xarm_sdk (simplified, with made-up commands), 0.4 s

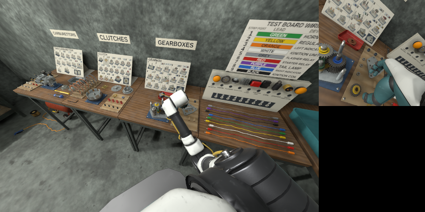R 432 -389 143, 1 0 -100, 60 -80 0, 56, tips 15 11 125, 24 82 126, 6 82 126, -10 40 65, -22 39 60. Base. Head -29 46. Camera 63 -43 688, 61 -33 -72, -48 -88 0
arm.set_servo_cartesian([432.5, -389.0, 142.5, 179.7, -0.3, 37.1])
arm.set_gripper_position(492)
arm.move_thumb(15.1, 11.4, 124.5)
arm.move_index(24.1, 81.9, 125.6)
arm.move_middle(6.2, 82.0, 125.5)
arm.move_ring(-10.0, 39.7, 65.4)
arm.move_little(-21.6, 39.1, 59.8)
base.move(0.0, 0.0, 0.0)
head.move(-28.6, 45.9)

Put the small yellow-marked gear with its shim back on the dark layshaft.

arm.set_servo_cartesian([426.8, -391.4, 64.0, 179.9, -0.1, 35.1])
arm.move_thumb(15.1, 10.9, 124.5)
arm.move_index(24.1, 82.6, 125.7)
arm.move_middle(6.2, 81.8, 125.5)
arm.move_ring(-10.1, 39.8, 65.5)
arm.move_little(-21.4, 39.2, 59.8)
base.move(-0.2, 0.1, 0.0)
